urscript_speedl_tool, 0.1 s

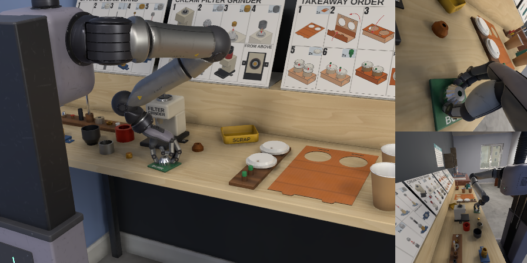R -121 585 1356, 0 100 0, 100 0 1, 32, tips 13 15 105, 20 60 105, 5 61 105, -8 34 56. Base. Camera 603, -2 35 94, 100 5 0

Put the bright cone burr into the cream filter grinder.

speedl(in_tool([0.000, 0.000, 0.000, 0.00, 0.00, 0.00]), a=5)
rq_move(202)
set_thumb([0.005, 0.064, -0.018])
set_index([-0.003, -0.011, -0.013])
set_middle([0.000, 0.000, 0.000])
set_ring([0.000, 0.000, -0.021])
set_base([0.000, 0.000, 0.00])
